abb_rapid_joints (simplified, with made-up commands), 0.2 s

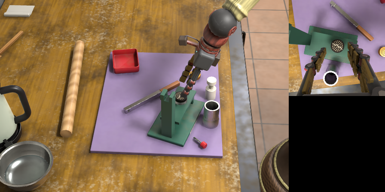R joints -35 20 30 80 -22 35 -127, 636 357 155, 35 -2 -94, -3 -100 1, 58. Torso joints 251. Camera 576 1534 1224, 12 -72 -69, -99 -14 -3
MoveAbsJ [-35.3,19.9,30.3,80.2,-22.1,34.9,-126.5], v10, fine, tool0;
g_MoveTo 58.4;
Set_torso [251.4];

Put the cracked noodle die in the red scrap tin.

MoveAbsJ [-35.1,20.0,31.6,80.1,-26.2,31.9,-122.4], v80, fine, tool0;
